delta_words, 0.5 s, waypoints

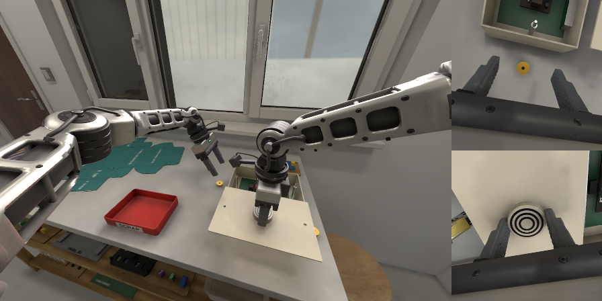R 98 329 272, 0 100 1, 27 -1 96, 51. L -30 330 482, 45 88 -13, -27 0 -96, 76. Base. Camera 426, 0 48 88, 100 0 0

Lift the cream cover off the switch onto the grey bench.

R left 2 down 76 near 8 tipaway 0 close 11 L right 0 B500500500
